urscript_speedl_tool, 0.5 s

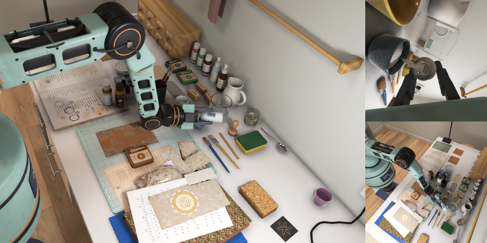R 209 819 866, 96 15 25, -2 -81 59, 34. Camera 883, 8 70 71, 99 -12 0

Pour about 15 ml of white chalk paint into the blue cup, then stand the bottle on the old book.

speedl(in_tool([0.007, -0.012, 0.007, 0.39, 0.32, 0.25]), a=5)
rq_move(178)
